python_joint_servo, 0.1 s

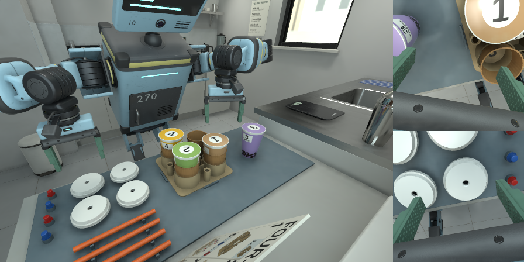R joints 135 79 -99 129 -84 93 -127, 379 -356 140, 0 0 -100, -5 -100 0, 94. L joints 134 29 -94 106 -78 90 -136, 467 96 180, 2 1 -100, -54 -84 -2, 108. Torso joints 378. Base. Camera 883 -322 446, -71 51 -48, 58 82 1
right.servo_j([2.349, 1.379, -1.725, 2.255, -1.461, 1.620, -2.215])
right.gripper.move(0.094)
left.servo_j([2.337, 0.502, -1.640, 1.855, -1.358, 1.572, -2.371])
left.gripper.move(0.108)
torso.move(0.378)
base.move(0.000, 0.000, 0.000)

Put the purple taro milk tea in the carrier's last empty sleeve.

right.servo_j([2.347, 1.379, -1.726, 2.255, -1.462, 1.620, -2.215])
left.servo_j([2.329, 0.623, -1.646, 1.830, -1.368, 1.594, -2.514])
